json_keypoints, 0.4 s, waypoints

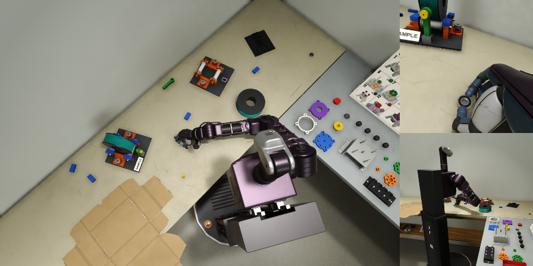R 330 229 -2, -32 39 -87, 77 64 0, 9, tips 15 23 91, 15 53 92, 5 38 53, -8 35 48, -18 34 43. Base. Camera -25 211 1305, 29 -6 -96, -25 -97 -1
{"arm": {"points": [367.7, 182.9, 102.2, 318.3, 219.8, -1.8, 340.9, 238.7, -1.6], "thumb": [14.9, 23.3, 90.5], "index": [14.7, 53.0, 91.7], "middle": [5.1, 37.8, 53.0], "ring": [-8.3, 34.6, 48.0], "little": [-18.1, 34.3, 43.3]}, "base": [0.0, 0.0, 0.000]}

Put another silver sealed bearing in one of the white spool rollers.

{"arm": {"points": [372.2, 178.2, 138.0, 328.8, 215.6, 32.1, 344.1, 228.4, 32.2], "thumb": [14.4, 30.8, 87.1], "index": [16.8, 42.7, 86.7], "middle": [5.2, 37.9, 52.9], "ring": [-8.9, 35.0, 47.6], "little": [-17.8, 34.3, 43.2]}}
